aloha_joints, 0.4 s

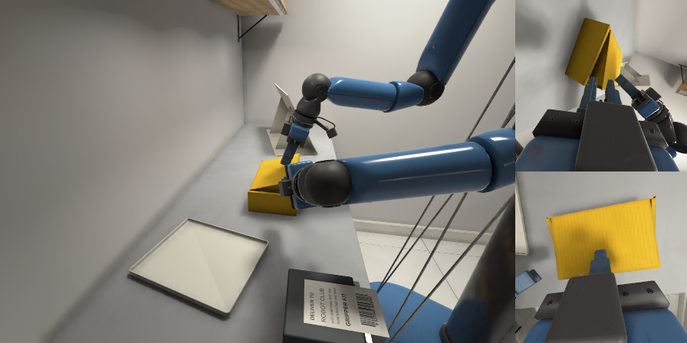R joints -20 9 88 -6 -81 19, 540 -75 123, 31 0 -95, 1 -100 0, 0. L joints 6 5 75 62 -72 3, 522 74 119, 31 -81 -50, 25 -43 87, 20. Torso joints 816. Base. Camera 502 624 423, 16 -89 -44, -98 -18 0
[0.106, 0.088, 1.309, 1.080, -1.262, 0.048, 0.21, -0.344, 0.164, 1.545, -0.102, -1.411, 0.335, 0.00, 0.816, 0.000, 0.000, 0.000]

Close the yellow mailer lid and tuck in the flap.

[-0.006, 0.054, 1.595, 0.624, -1.344, 0.220, 0.24, -0.346, 0.154, 1.498, -0.103, -1.355, 0.344, 0.00, 0.816, 0.000, 0.000, 0.000]
